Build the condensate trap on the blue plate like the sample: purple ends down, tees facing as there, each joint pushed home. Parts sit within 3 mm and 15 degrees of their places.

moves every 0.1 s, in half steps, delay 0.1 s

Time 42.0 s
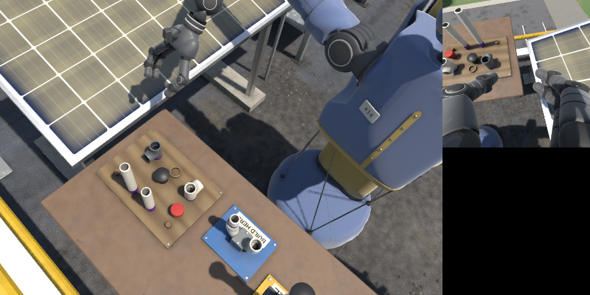C561 R473695412451575456443510581072t500452676i515547678m485547678e534654552

R498508508497502498500e499542509
R499508506497502498500e499540506
R498508503497502498500e497540505
R499508502e494542503
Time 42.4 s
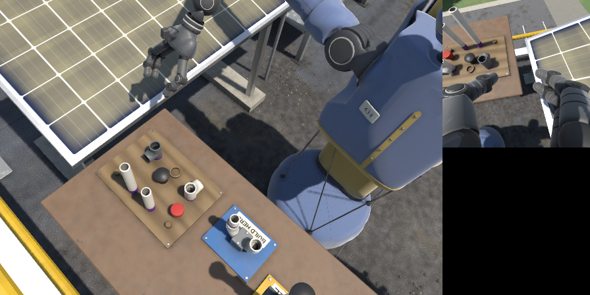C561 R472698414452575455444513582072t500452676i515547678m485547678e535659554

R499510502497502498500e493544500
R498510499e492544502
R499508497497500498500e491546499
R501508494498500496500e489542498
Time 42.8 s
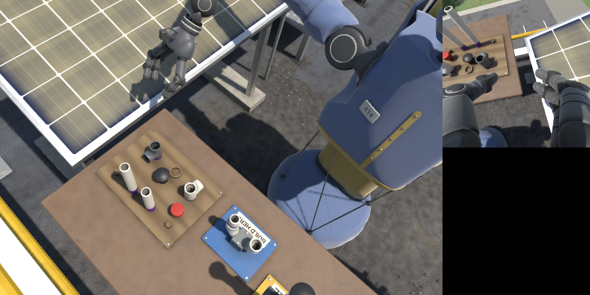C561 R471701415452575454445516582072t500452676i515547678m485547678e535665555

R501506491e489534498
R502508489499500497500
R502506489497498498500
R501506487497498498500
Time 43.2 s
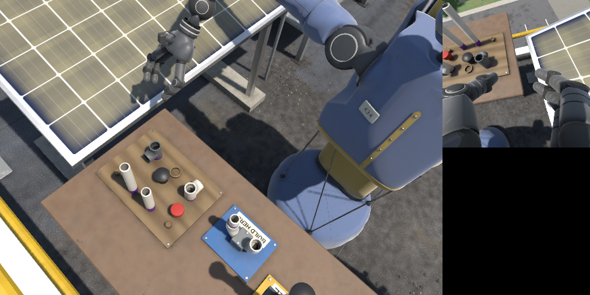C561 R471704414454575452446519582072t500452676i515547678m485547678e533670554

R500508484497498498500e488532493
R500510484e493516496
R503506483498498499500e498502499
R506506482498498499500e500500500
